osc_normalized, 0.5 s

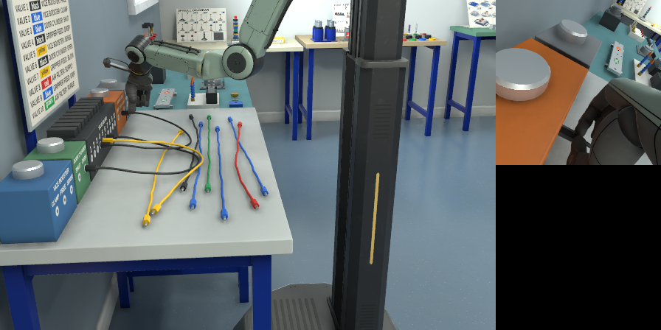R 604 -317 899, 18 7 -98, 1 -100 -7, 0, tips 22 45 128, 25 65 132, 8 53 84, -13 49 75. Base. Camera 275 1443 1357, -3 -94 -35, -100 4 -1

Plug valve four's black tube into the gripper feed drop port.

[-0.127, 0.011, -0.023, 0.000, 0.000, 0.000, 1.00, 0.000, 0.010, -0.013, 0.001, -0.017, -0.015, 0.000, 0.000, 0.000, 0.000, 0.004, -0.013, 0.007, 0.000, 0.003]
